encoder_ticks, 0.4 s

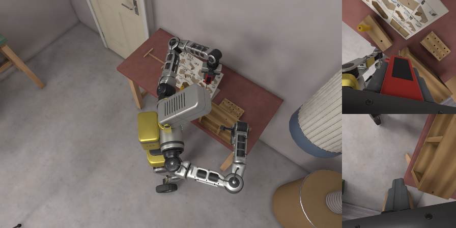R joints 100 29 -91 103 100 -92 87, 415 -78 281, 0 0 -100, 22 98 0, 0. L joints 131 70 -100 116 116 -111 123, 326 307 400, -2 2 -100, 96 -29 -2, 42. Torso joints 475. Base. Camera 25 -482 1580, 3 43 -90, 99 -10 -2
3190,2376,1012,3215,3184,1001,3034,0,3544,2847,910,3373,3371,786,3445,42,475,0,0,2048

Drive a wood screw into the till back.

3189,2376,1011,3214,3183,1001,3033,0,3544,2847,911,3373,3371,785,3445,32,475,6,0,2027
